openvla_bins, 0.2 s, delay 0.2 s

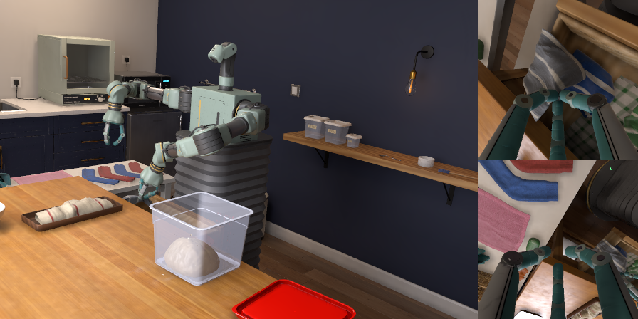R -598 -82 2250, -17 97 15, 71 22 -67, 27, tips 0 -22 147, 19 11 146, -18 10 146. L -399 152 2014, -44 76 47, 88 27 39, 3, tips 0 11 145, 8 -3 145, -8 -5 145. Base. Camera 1579, 9 -96 -25

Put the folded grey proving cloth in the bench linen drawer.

128 128 128 128 128 128 47 128 128 128 128 128 128 128 128 128 140 136 119 132 127 131 0 128 128 128 128 128 128 128 128 128 128 128 128
